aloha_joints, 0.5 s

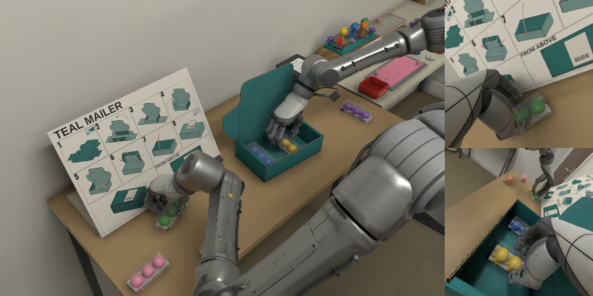R joints 62 38 -83 94 89 -39 -33, 585 -19 39, 0 0 -100, -4 100 0, 40, tips 14 22 134, 25 79 136, 7 78 135, -11 79 131. L joints 7 48 -31 112 9 -75 71, 552 405 35, 0 1 -100, -88 -47 0, 31, tips 14 -26 134, 25 -73 135, 6 -73 135, -12 -73 131. Torso joints 804. Base. Camera -121 698 916, 61 -41 -68, -56 -83 0
[0.121, 0.846, -0.539, 1.952, 0.158, -1.315, 1.244, 0.30, 0.014, -0.026, 0.134, 0.025, -0.073, 0.135, 0.006, -0.073, 0.135, -0.012, -0.073, 0.131, 1.086, 0.664, -1.441, 1.649, 1.556, -0.684, -0.573, 0.39, 0.014, 0.022, 0.134, 0.025, 0.079, 0.136, 0.007, 0.078, 0.135, -0.011, 0.079, 0.131, 0.804, 0.000, 0.000, 0.000]

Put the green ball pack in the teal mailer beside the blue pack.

[0.156, 0.904, -0.476, 2.087, 0.257, -1.453, 1.226, 0.16, 0.015, -0.037, 0.131, 0.024, -0.065, 0.134, 0.006, -0.071, 0.134, -0.012, -0.072, 0.130, 1.138, 0.704, -1.443, 1.714, 1.572, -0.696, -0.523, 0.38, 0.014, 0.022, 0.134, 0.025, 0.079, 0.136, 0.007, 0.078, 0.135, -0.011, 0.079, 0.131, 0.804, 0.000, 0.000, 0.000]
